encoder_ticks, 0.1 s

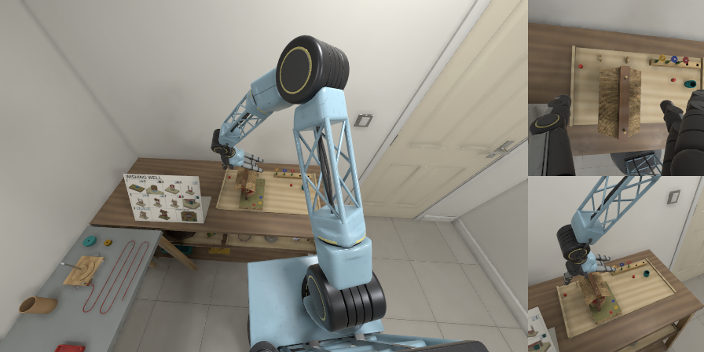R joints -5 40 31 108 116 -43 -1, 708 260 271, 34 -18 -92, -19 -97 12, 152, tips 0 -91 177, 30 123 159, 0 90 178, -30 125 157. Torso joints 650. Camera 17 195 997, 64 -7 -76, -10 -99 0
1987,2498,2401,3275,3369,1562,2040,152,0,-91,177,30,123,159,0,90,178,-30,125,157,650

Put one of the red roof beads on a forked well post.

1989,2503,2402,3270,3366,1565,2028,152,0,-88,176,30,125,157,0,85,178,-30,126,157,650
